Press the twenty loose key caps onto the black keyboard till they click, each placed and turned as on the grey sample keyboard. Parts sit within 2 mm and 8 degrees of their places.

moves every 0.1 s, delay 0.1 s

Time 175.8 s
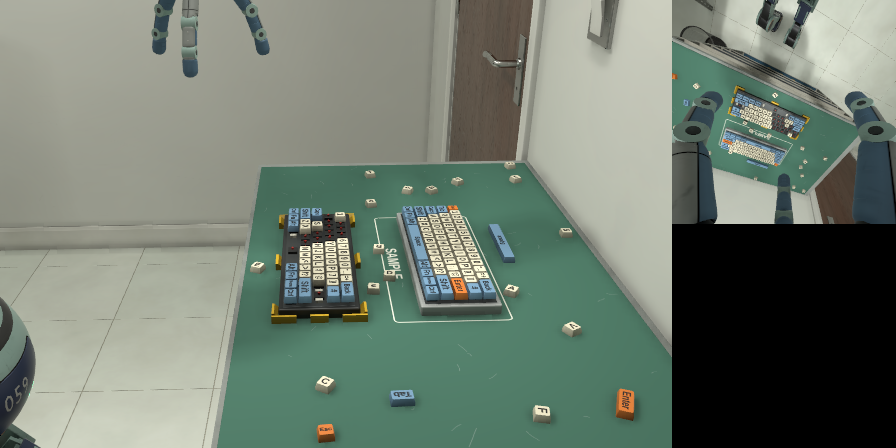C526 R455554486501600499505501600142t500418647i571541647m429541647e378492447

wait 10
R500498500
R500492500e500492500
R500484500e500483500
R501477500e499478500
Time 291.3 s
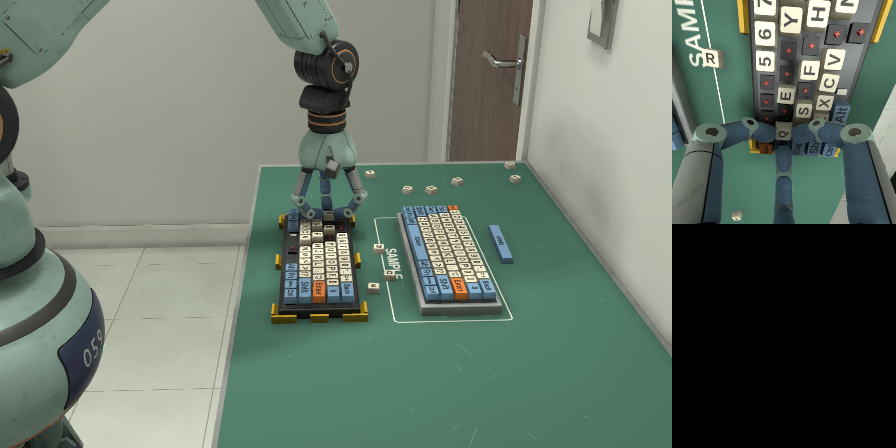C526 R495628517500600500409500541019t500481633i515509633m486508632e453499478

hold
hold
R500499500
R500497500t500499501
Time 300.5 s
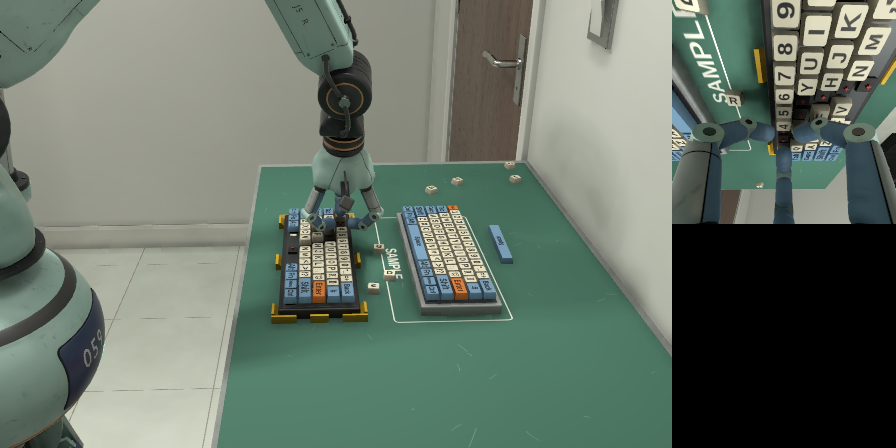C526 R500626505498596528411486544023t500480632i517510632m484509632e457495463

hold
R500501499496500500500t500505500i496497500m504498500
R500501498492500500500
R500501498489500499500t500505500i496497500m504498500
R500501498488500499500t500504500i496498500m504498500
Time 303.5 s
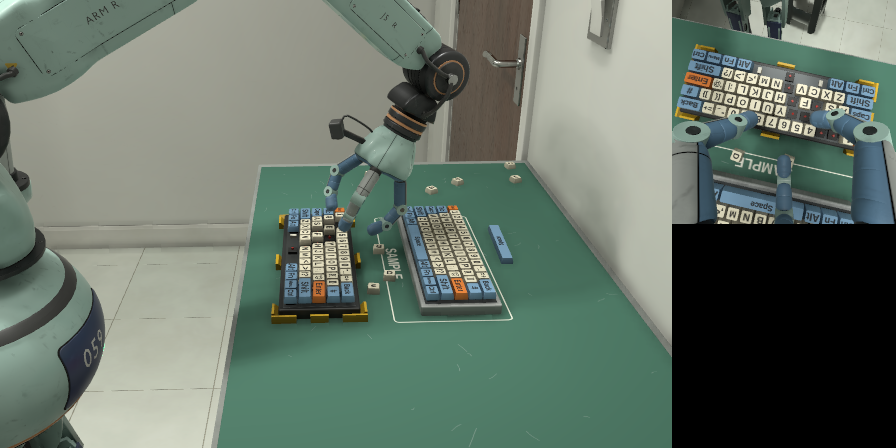C526 R504619493450586490525526593065t500459643i535520643m465520643e471515468

R501500499500505502500
hold
R500501500500500500500
R500502499
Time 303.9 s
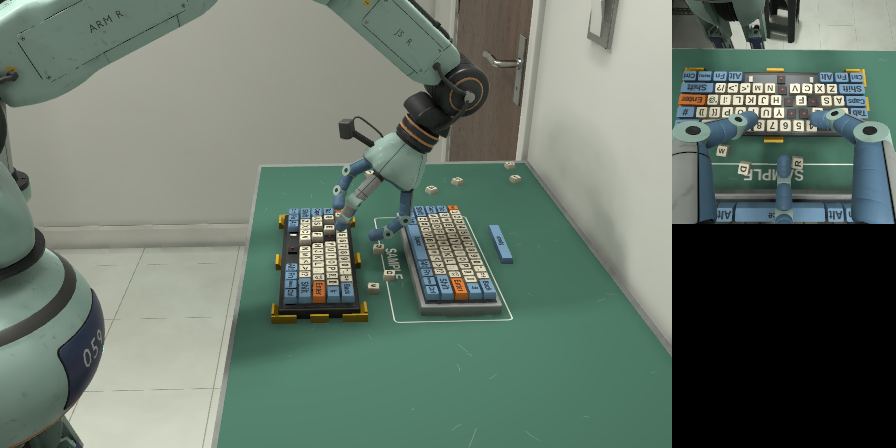C526 R504619492444583498538528588065t500459643i535520643m465520643e473518465

R499511499
R498519500
R498518500
R499511501
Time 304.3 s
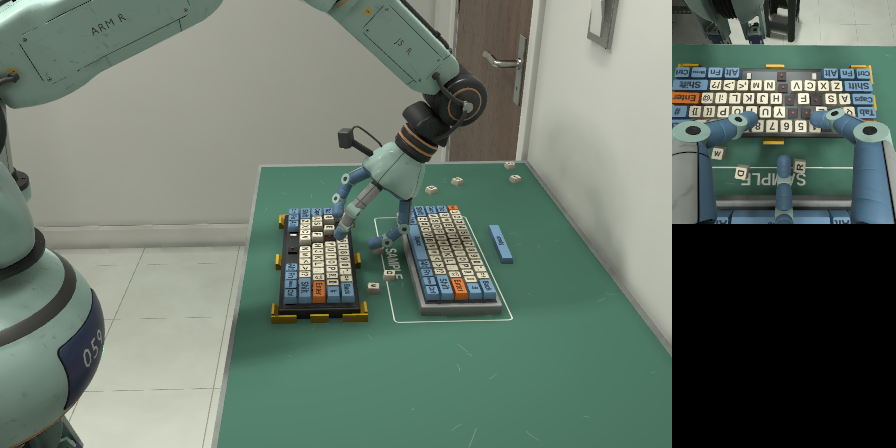C526 R504624492444583498538528588065t500459643i535520643m465520643e474520466

R500506503
R500502507
R499500513
R499500517
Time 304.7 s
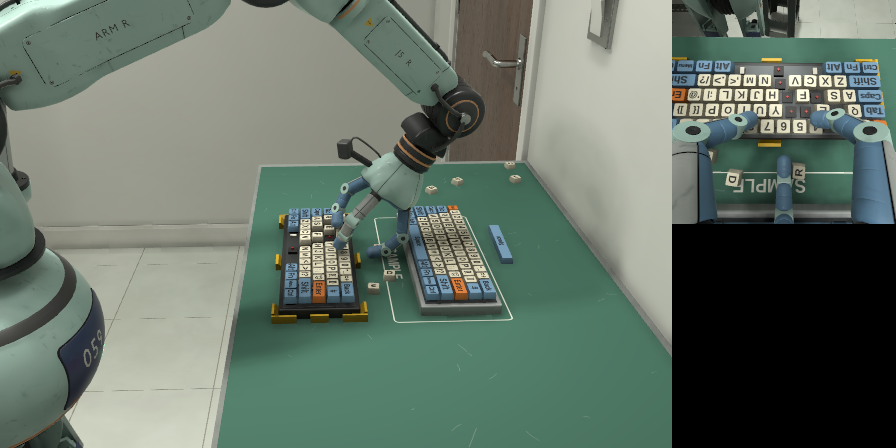C526 R503627493444583498538528588065t500459643i535520643m465520643e475523467

R499501521
R499500525
R498500528
R498500531
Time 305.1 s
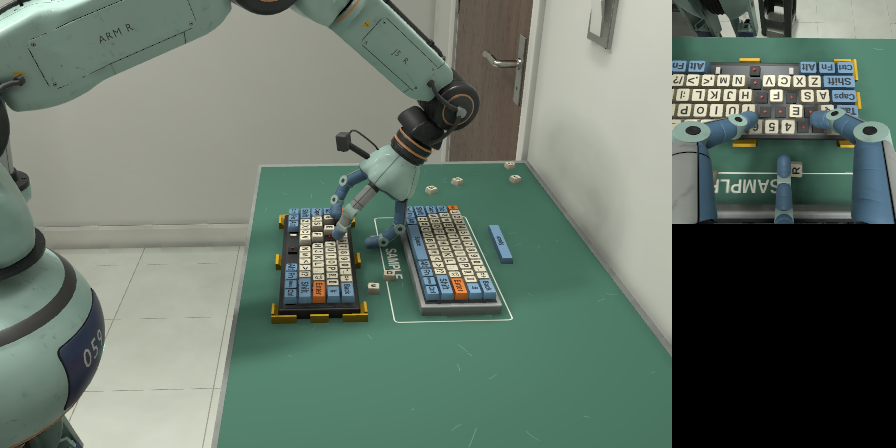C526 R503627503444583498538528588065t500459643i535520643m465520643e474526472

R498500533
R499500533
R499500531
R498501528
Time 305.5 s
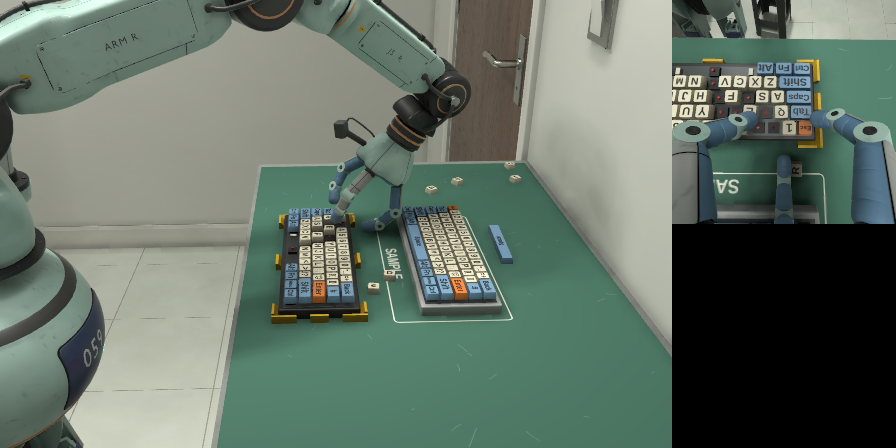C526 R503627517444583497538528588065t500459643i535520643m465520643e473532479

R498500522
R499500516
R500500509
R500499503
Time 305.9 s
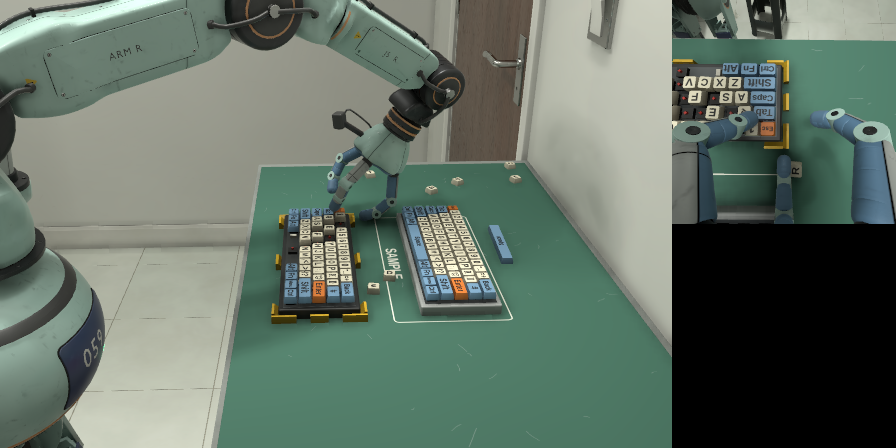C526 R502627527444583498538528588065t500459643i535520643m465520643e472539484

R500496498
R500492496
R500484495
R500480495
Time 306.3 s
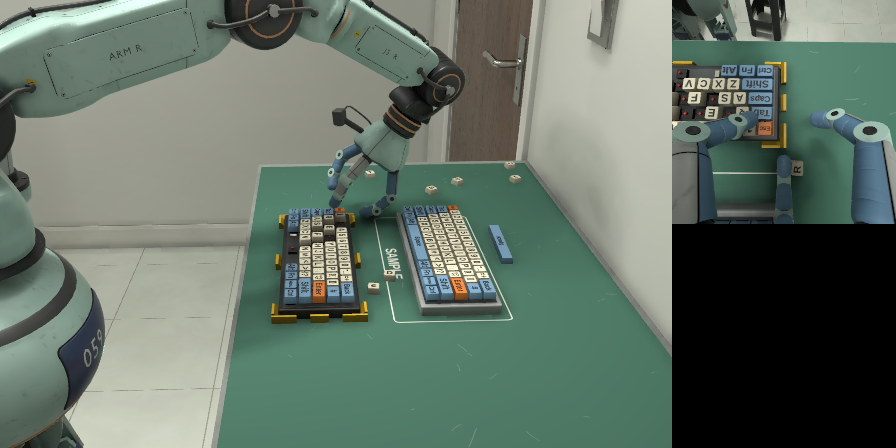C526 R502625527444583498538528588065t500459643i535520643m465520643e471537484

R500486497
R500496499
hold
hold
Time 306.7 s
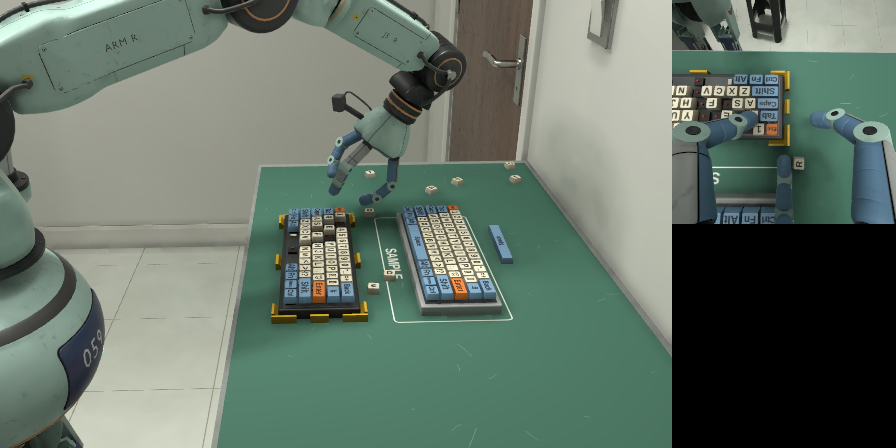C526 R502619526444583498538528588065t500459643i535520643m465520643e471533483

R504498502500500495500t500503497i495497493m505497493
R508497504500501488500t500509493i490494489m510494489
R511499507501503482500t500512490i490494491m510494491
R514505508501503478500i493496496m504497496
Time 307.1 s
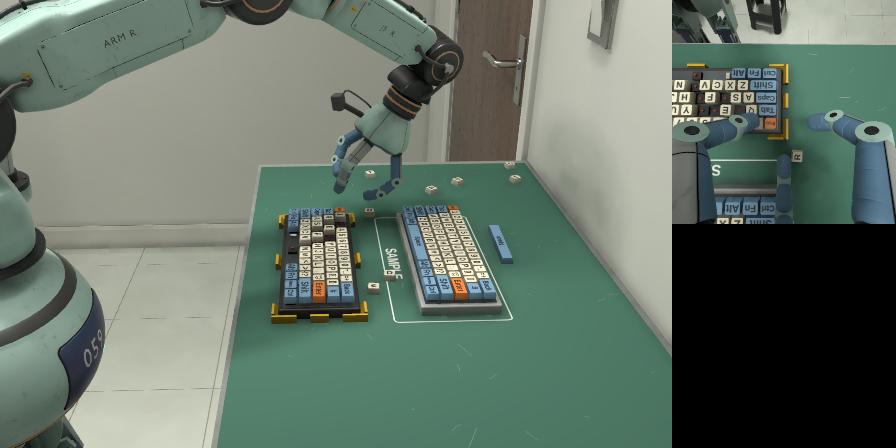C526 R505619527454589499542523588050t500466638i528516635m472516635e468525483

R516510508500503475500t500505496i498499499m503498499
R516513509499504475500t500502499i498499499m503499500
R514514508499503479500t500500502i498499499m502499499
R511515506500502483500t500495503i494497498m506497498
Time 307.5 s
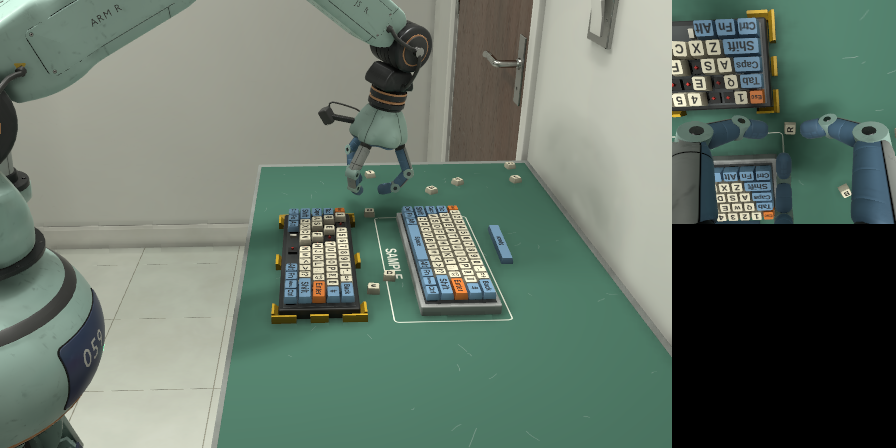C526 R512623530484599500551508586039t500473633i524514633m476514633e463517484

R506509503500501490500t500502499i499500500m501500500
Rt500503498
R500500500i502501501m498501501
hold
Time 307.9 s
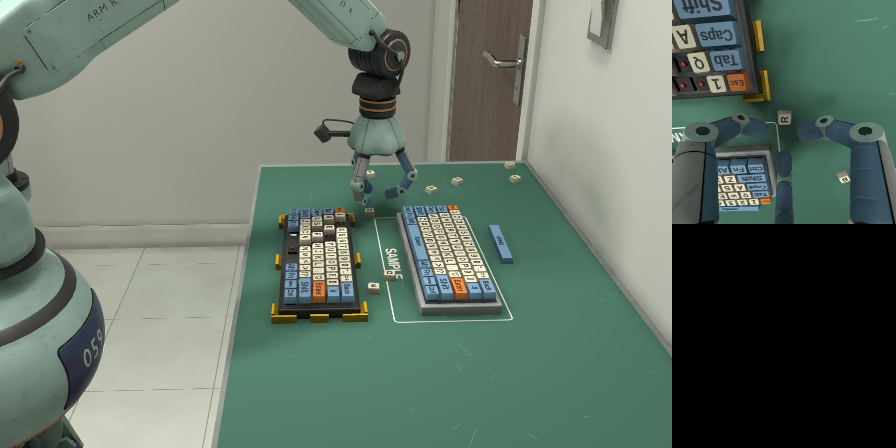C526 R515627532500600500553500585035t500473633i521513632m479513632e461515485

R500502500t500506500i496497500m504497500
R500512500500499500500t500505500
R501521501500497500500t500504500i496497500m504497500
R501520501t500503500i496498500m504498500
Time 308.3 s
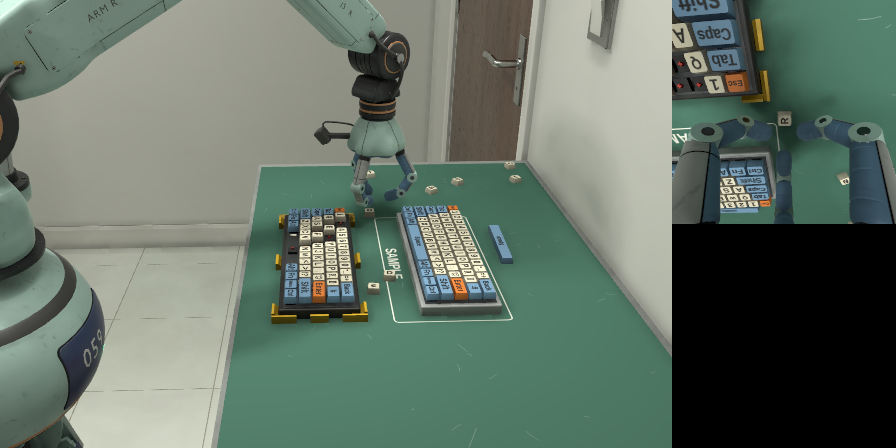C526 R515629532500600500552500585028t500478633i520511633m481511633e461517486

R500512500t500503500i496498500m504498500
R499505499t500503500i496498500m504498500
Rt500500499i499499499m501499499
R500500500t500500499i499499499m501499499
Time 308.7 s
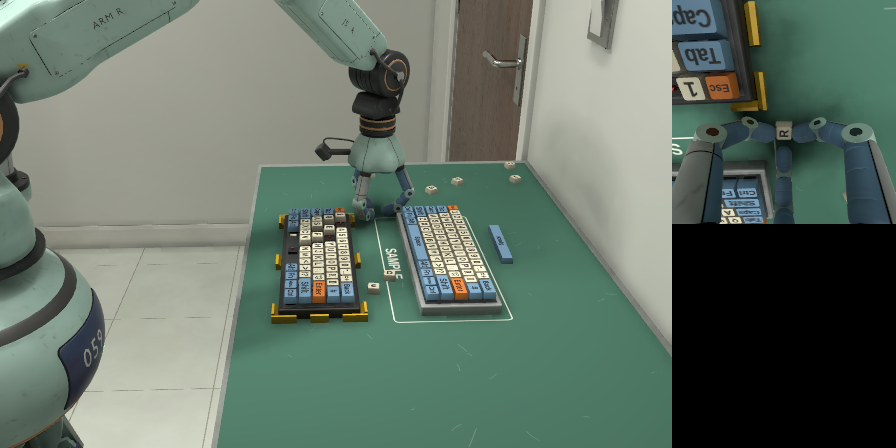C526 R515635532500600500551500586020t500481633i515509633m485509633e462520487

Rt500501499i498499499m501499499
hold
hold
R500493499500499500500
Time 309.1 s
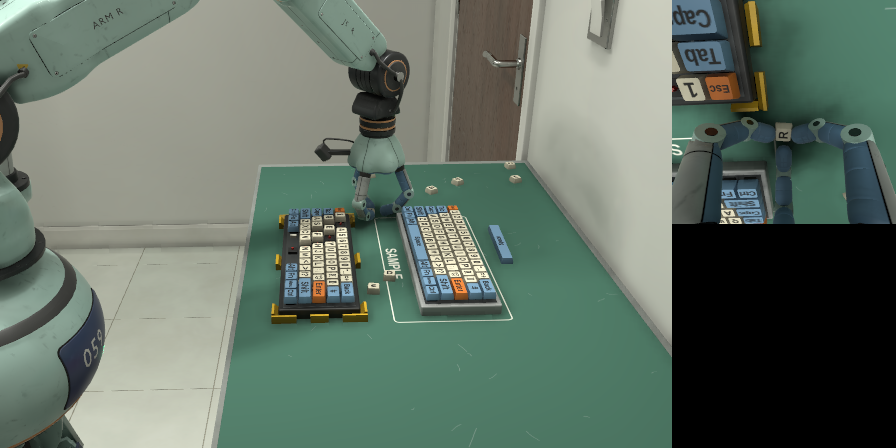C526 R515635532500600500551500586018t500481632i514509632m486508632e462520487

R498486498500496500500
R494481492500486500500
R490479485500476500500i500498499
R486482479500467500500
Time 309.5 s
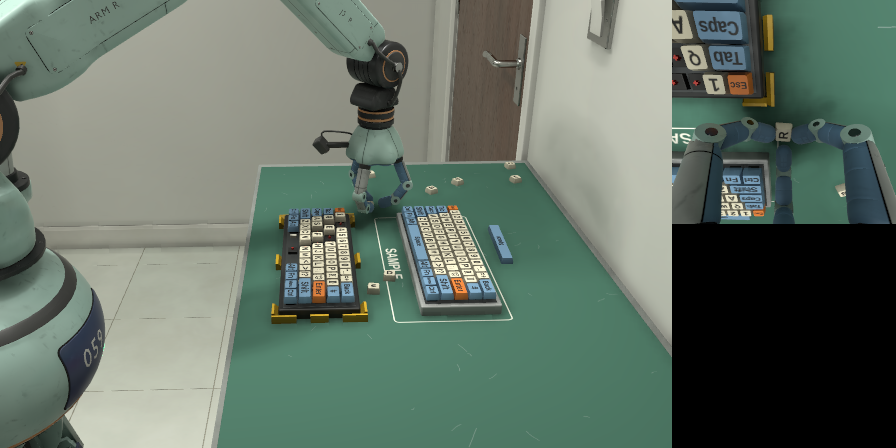C526 R514630530500600500542500591018t500481632i514509632m486508632e461515485

R484486475500461500500
R484491475500460500500
R484494475500459500500
R483496475500459500500
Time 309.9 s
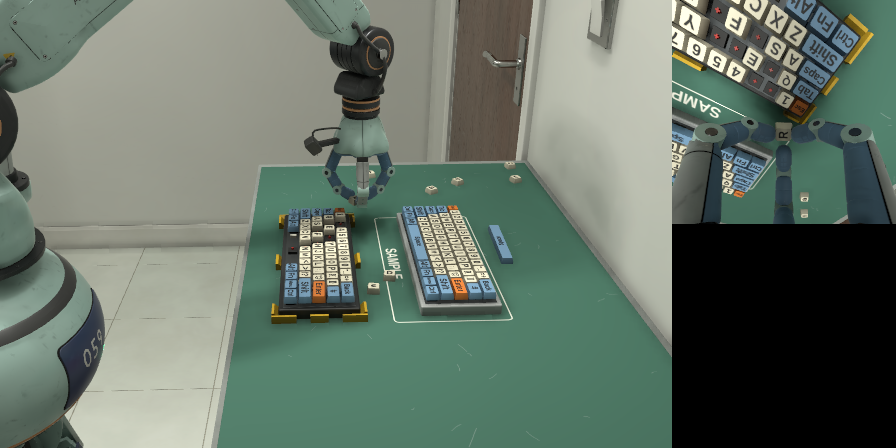C526 R507623520501600500487500599018t500481633i515509632m486508632e456503479

R483498475500459500500
R483501474499459500500
R484504475499460500500
R486507480500466500500
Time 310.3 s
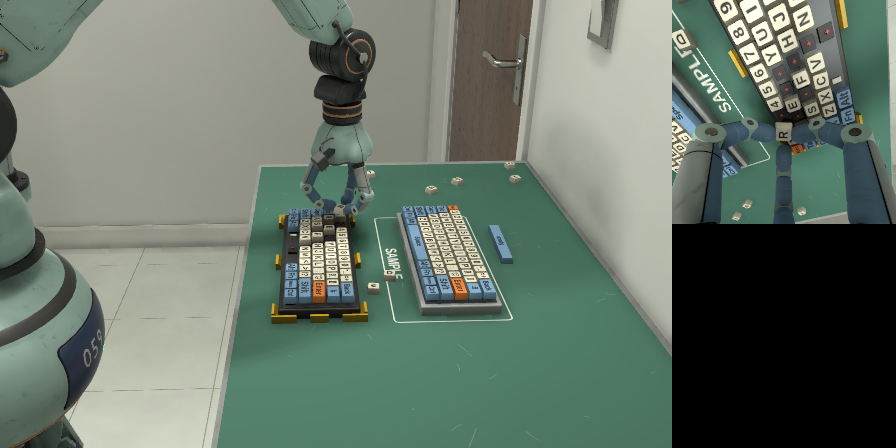C526 R500623509501600500432500573018t500481633i515509632m486508632e453496473

R490509485500475500500
R495506491499486500500
R498503497
hold
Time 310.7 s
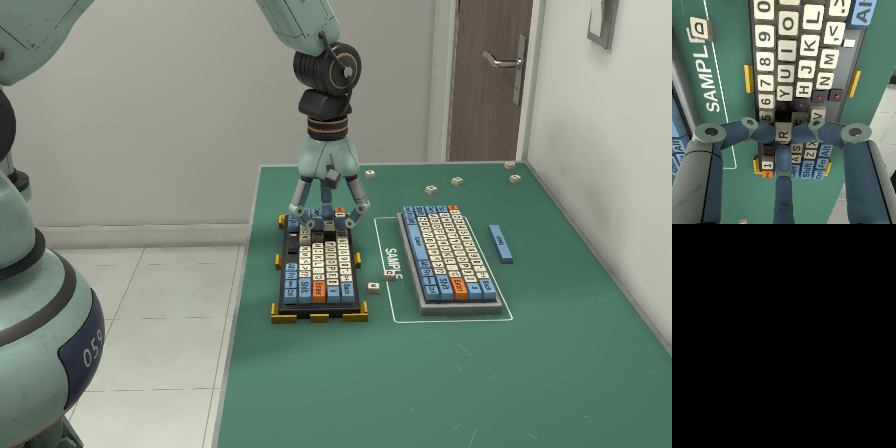C526 R495626502500600500409500541018t500481633i515509632m486508632e453494470

R500500501500500500500
hold
hold
R501503500
R501506500
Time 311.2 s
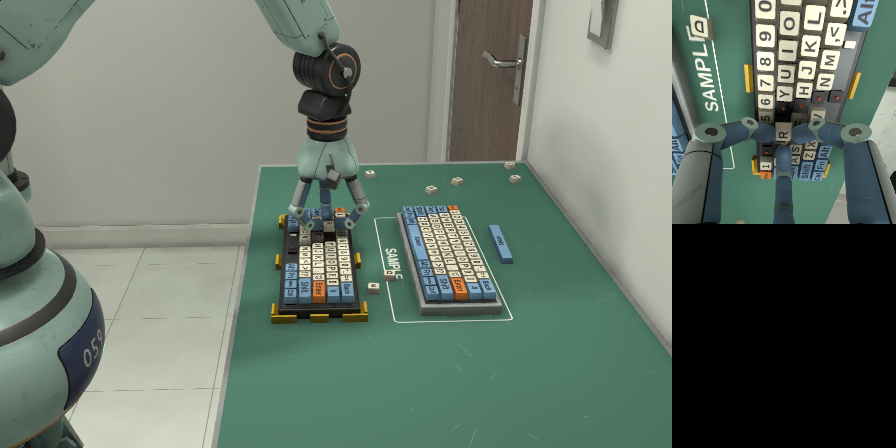C526 R495626502500600500409500541018t500481633i515509632m486508632e453494470

R501506500
R500503500
hold
hold
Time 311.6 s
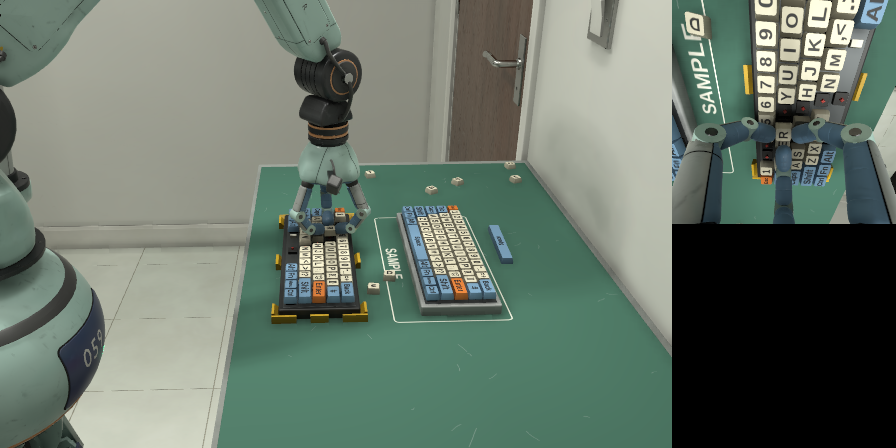C526 R495628502500600500409500541018t500481632i515509632m486508632e454495471

hold
hold
Rt500501500i500499500
Rt500499500i501501500m499501500
Rt500498500i502501500m498501500
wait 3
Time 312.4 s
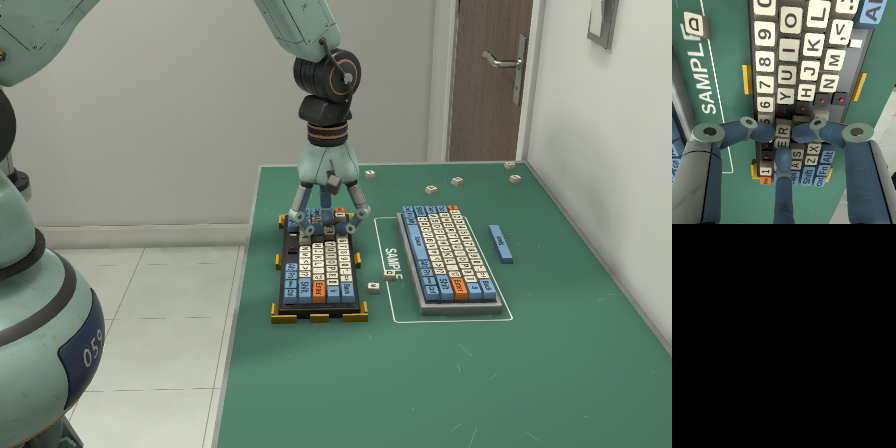C526 R495628502500600500409500541022t500480632i516510632m485508632e454495471

R500498500
R500496500
Rm499501500
hold
Rt500501500m499501501
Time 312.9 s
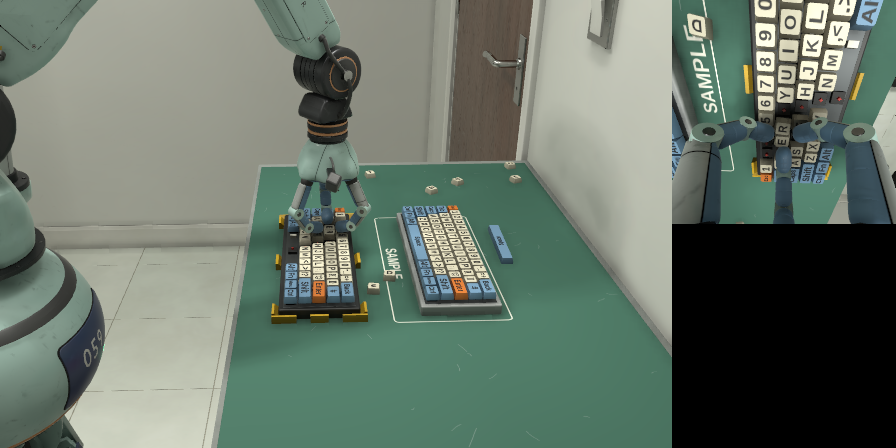C526 R495627502500600500409500541023t500479632i517510632m484509632e453495471

Rm499501501
Rt500505500i496498500m504498501
R501500499t500505500
R501500498t500505500i496498500m504497500
R501500497t500504500i496497500m505497499
R501500496t500504500i496497500m505497499
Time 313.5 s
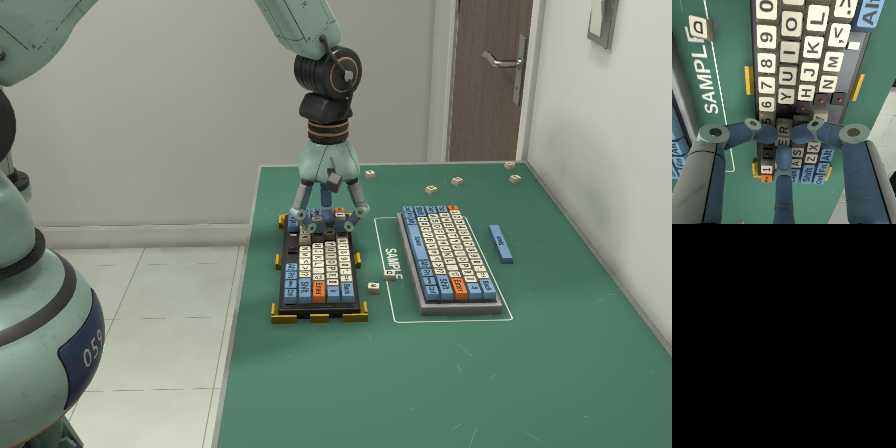C526 R495627502500600500409500541014t500485632i513508632m487508633e453495471

R501500496t500504500i496497500m505498500
R500500497t500504500i496498500m504498500
R500500498t500504500i496498500m504498500
Rt500504500i496498500m504497500
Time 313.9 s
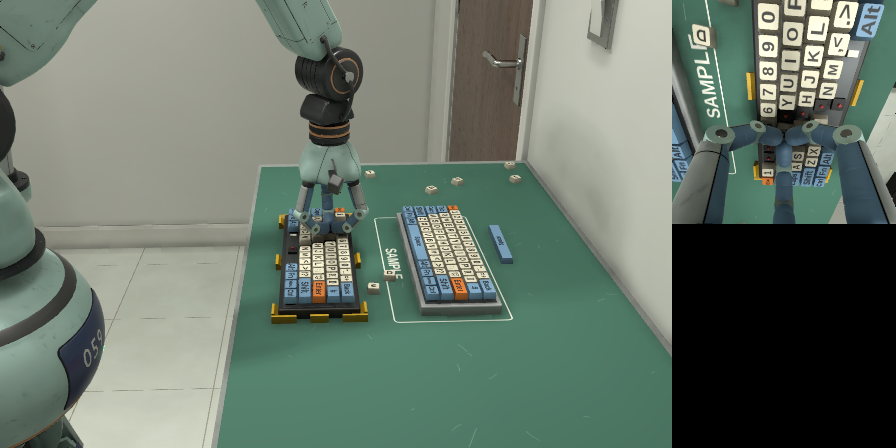C526 R496627500500600500409500541004t500490632i509505633m492505633e453494470

R500502499t500505500i496498500
R500504499t500502499i497499498m503498498
R500507500t500503498i496498497m504497497
R500511500t500505496i492496494m508495494
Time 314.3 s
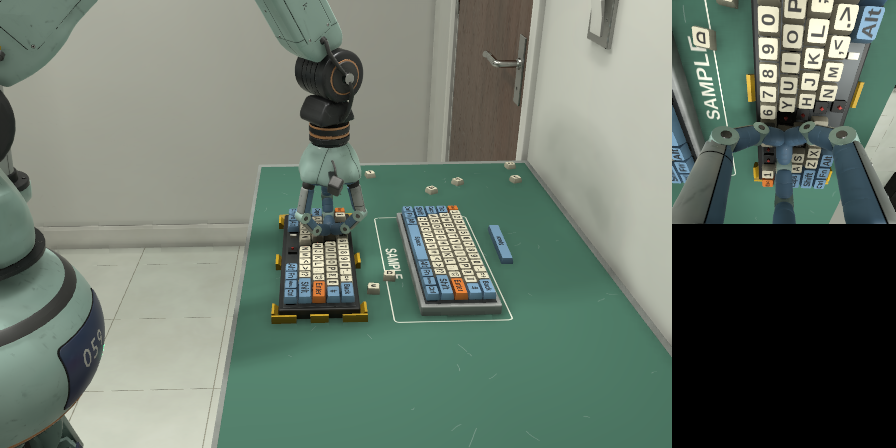C526 R496627500500600500409500541000t500492634i507504634m494504634e454495470

R500511500t500508495i489494492m511493492
hold
hold
hold
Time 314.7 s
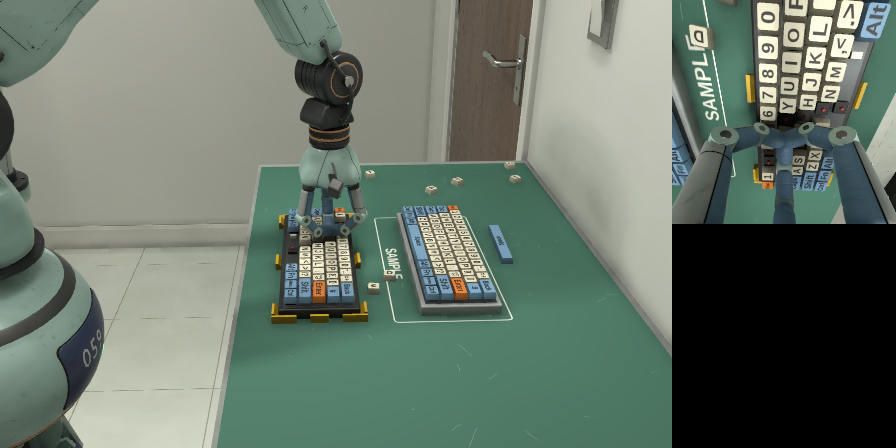C526 R496628500501600500409501541000t500493631i506503631m494504631e454495470

R500497499
R500485499
R500476500m510494493
R499476500
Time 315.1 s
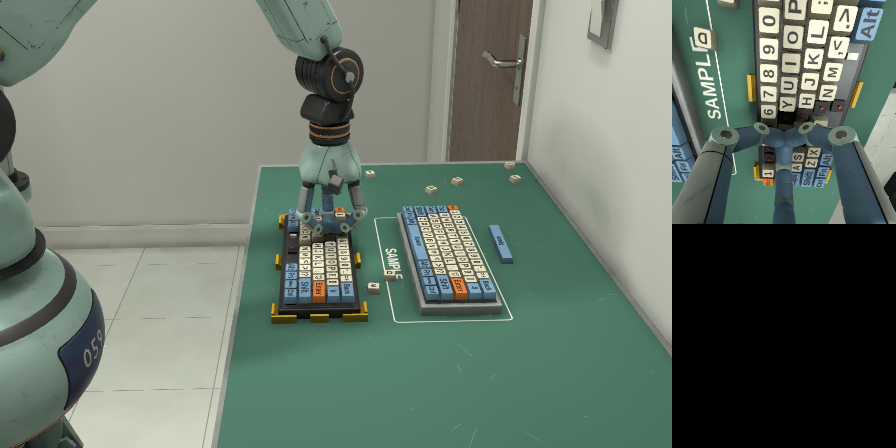C526 R496625500500600500409500541000t500493633i506503632m495503632e453493469

R500487500
hold
hold
R500500500
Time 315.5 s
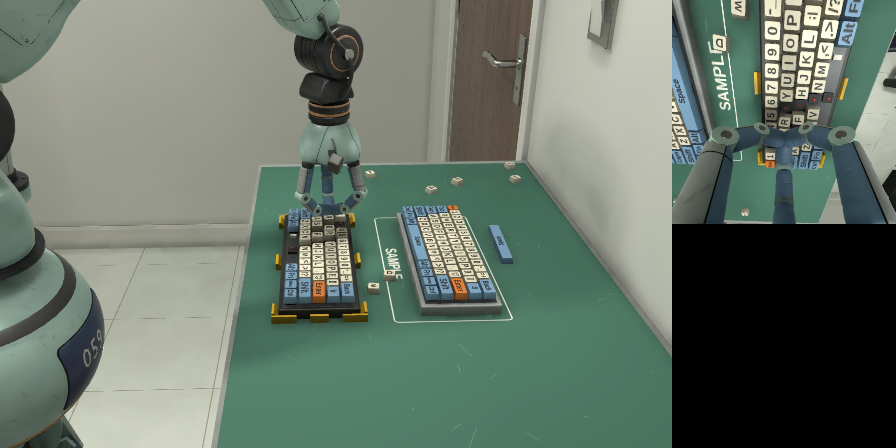C526 R496619500500600500409500541000t500493633i506503632m495503633e450490467

Rt500504498i495497497m505497497
Rt500502498i497498498m503498498 B500502500
Rt500502498 B500504500
R500500501t500502498i497498498 B500507500
Ri497498498 B500510500
